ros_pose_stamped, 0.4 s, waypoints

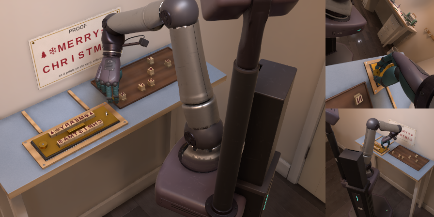R 401 -69 78, -1 4 -100, -32 95 4, 17, tips 15 26 125, 24 59 125, 6 57 125, -11 42 56, -22 42 51. Base. Camera -205 874 1013, 31 -68 -66, -90 -43 2
pose: {position: {x: 0.4013, y: -0.0685, z: 0.0778}, orientation: {x: 0.161, y: -0.987, z: -0.021, w: 0.004}}
gripper: {position: 0.0172}
thumb: {thumb_x: 0.0149, thumb_y: 0.0261, thumb_z: 0.1250}
index: {index_x: 0.0243, index_y: 0.0592, index_z: 0.1254}
middle: {middle_x: 0.0064, middle_y: 0.0574, middle_z: 0.1253}
ring: {ring_x: -0.0105, ring_y: 0.0422, ring_z: 0.0561}
little: {little_x: -0.0219, little_y: 0.0419, little_z: 0.0511}
base: {forward: 0.0000, left: 0.0000, turn_left: 0.000}

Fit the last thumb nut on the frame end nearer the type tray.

pose: {position: {x: 0.4194, y: -0.0379, z: 0.0751}, orientation: {x: 0.199, y: -0.980, z: -0.020, w: 0.006}}
gripper: {position: 0.0022}
thumb: {thumb_x: 0.0154, thumb_y: 0.0405, thumb_z: 0.1217}
index: {index_x: 0.0224, index_y: 0.0518, index_z: 0.1231}
middle: {middle_x: 0.0060, middle_y: 0.0520, middle_z: 0.1229}
ring: {ring_x: -0.0101, ring_y: 0.0417, ring_z: 0.0567}
little: {little_x: -0.0214, little_y: 0.0415, little_z: 0.0512}
base: {forward: 0.0000, left: 0.0005, turn_left: 0.000}
